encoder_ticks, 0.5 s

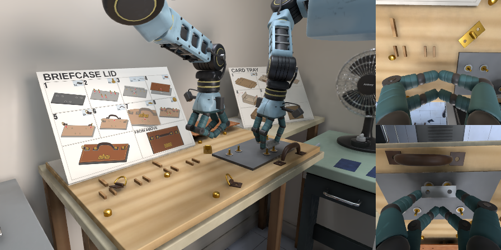R joints 87 4 -133 118 -125 59 -142, 271 -22 65, 15 0 -99, 1 100 0, 60, tips 18 -37 131, 19 39 131, -19 8 131, -19 -4 131. L joints 67 53 -104 123 -120 71 -14, 333 169 94, 0 0 -100, 0 -100 0, 0, tips 19 7 109, 19 -7 108, -19 -7 108, -19 7 108. Torso joints 836. Base. Camera -135 660 314, 72 -64 -26, -67 -75 -1
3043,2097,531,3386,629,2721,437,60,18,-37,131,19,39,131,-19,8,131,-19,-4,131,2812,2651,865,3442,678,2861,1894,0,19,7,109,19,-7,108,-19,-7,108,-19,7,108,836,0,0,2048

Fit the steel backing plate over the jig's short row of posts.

3051,2115,538,3360,702,2672,353,45,18,-35,131,19,34,131,-19,2,129,-19,1,129,2812,2651,865,3443,678,2861,1894,0,19,6,107,19,-7,108,-19,-7,108,-19,7,108,836,0,0,2048
